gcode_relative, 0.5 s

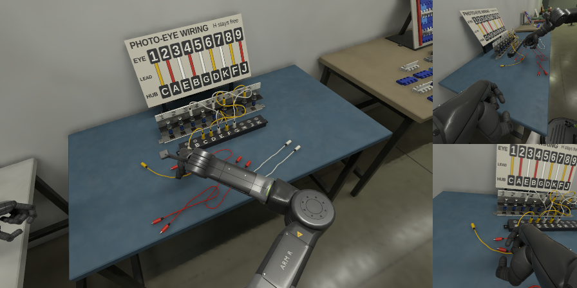R 570 -175 109, 8 46 -88, 98 -20 -1, 13, tips 17 27 107, 18 67 108, 7 44 74, -10 40 66, -21 39 60. L 432 268 162, -27 -39 -88, -82 57 0, 8, tips 17 -30 106, 18 -64 108, 6 -43 74, -10 -40 66, -21 -40 59. Base. Camera 51 -247 785, 67 -10 -74, -21 -98 -6

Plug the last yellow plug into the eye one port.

T1 G91 G1 X85.0 Y108.0 Z-35.8 A-0.5 B-0.1 C-24.6 S13.1
T2 G91 G1 X0.3 Y0.8 Z-0.4 A0.0 B0.0 C0.0 S8.5
